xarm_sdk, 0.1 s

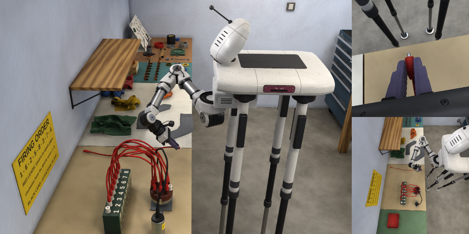R 421 11 113, -65 -5 -76, -6 100 -2, 12. Base. Camera 344 1630 1202, 4 -87 -49, -100 -5 0
arm.set_servo_cartesian([421.3, 11.0, 112.9, -178.6, -40.7, -177.6])
arm.set_gripper_position(95)
base.move(0.0, 0.0, 0.0)

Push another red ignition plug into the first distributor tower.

arm.set_servo_cartesian([418.7, 68.8, 143.0, -177.1, -37.0, -176.9])
arm.set_gripper_position(3)
base.move(-0.1, 0.0, 0.0)
